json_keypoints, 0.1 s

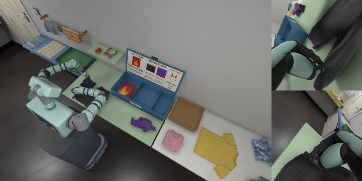R 317 202 66, 1 8 -100, 11 99 8, 0, tips 13 38 102, 17 47 105, 3 44 104. L 536 223 101, 17 -1 -98, 11 99 1, 0, tips 14 -36 102, 17 -48 105, 3 -42 103. Base. Camera -83 -767 1385, 48 28 -83, 51 -86 1
{"right": {"points": [316.6, 192.4, 185.7, 316.3, 192.1, 65.3, 318.6, 211.9, 66.9], "thumb": [13.3, 38.1, 102.2], "index": [17.0, 47.2, 105.0], "middle": [2.6, 43.9, 103.7]}, "left": {"points": [515.2, 223.6, 218.8, 537.2, 232.5, 100.7, 535.1, 212.6, 100.5], "thumb": [14.3, -36.4, 102.5], "index": [17.3, -47.5, 105.2], "middle": [2.8, -42.1, 102.7]}, "base": [0.0, 0.0, 0.000]}

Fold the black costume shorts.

{"right": {"points": [314.0, 174.9, 192.8, 314.3, 178.9, 72.5, 316.6, 198.6, 74.8], "thumb": [17.0, 61.2, 88.8], "index": [16.0, 26.2, 95.0], "middle": [3.7, 36.9, 99.8]}, "left": {"points": [511.6, 200.4, 229.9, 534.6, 211.2, 112.2, 532.5, 191.3, 111.6], "thumb": [16.3, -61.3, 88.3], "index": [16.3, -26.7, 95.0], "middle": [3.7, -36.4, 99.6]}, "base": [0.0, 0.2, 0.000]}
